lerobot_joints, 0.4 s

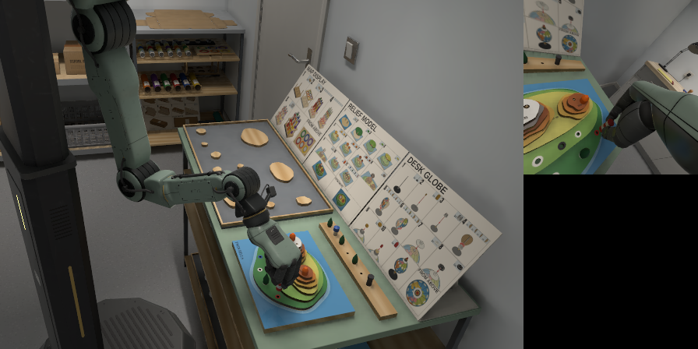R joints 68 6 111 -8 -77 12, 268 -502 89, 1 -5 -100, 16 -99 5, 1, tips 19 42 148, 21 70 150, 8 54 76, -14 51 67. Torso joints 680. Base. Camera -315 -1066 904, 55 64 -54, 79 -61 8
{"j1.pos": 68.3, "j2.pos": 5.7, "j3.pos": 110.8, "j4.pos": -8.3, "j5.pos": -77.4, "j6.pos": 11.5, "grip.pos": 1, "thumb_x.pos": 19.4, "thumb_y.pos": 41.9, "thumb_z.pos": 148.1, "index_x.pos": 21.5, "index_y.pos": 69.8, "index_z.pos": 149.9, "middle_x.pos": 8.0, "middle_y.pos": 54.5, "middle_z.pos": 75.8, "ring_x.pos": -13.8, "ring_y.pos": 51.3, "ring_z.pos": 67.3, "t1.pos": 680.3, "forward.pos": 0.0, "left.pos": 0.0, "turn_left.pos": 0.0}

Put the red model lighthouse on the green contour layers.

{"j1.pos": 68.2, "j2.pos": 5.4, "j3.pos": 110.2, "j4.pos": -8.4, "j5.pos": -76.5, "j6.pos": 11.8, "grip.pos": 0, "thumb_x.pos": 20.6, "thumb_y.pos": 54.0, "thumb_z.pos": 144.6, "index_x.pos": 23.4, "index_y.pos": 58.2, "index_z.pos": 146.1, "middle_x.pos": 8.0, "middle_y.pos": 54.4, "middle_z.pos": 75.6, "ring_x.pos": -13.8, "ring_y.pos": 50.5, "ring_z.pos": 67.9, "t1.pos": 680.3, "forward.pos": 0.0, "left.pos": 0.0, "turn_left.pos": 0.0}
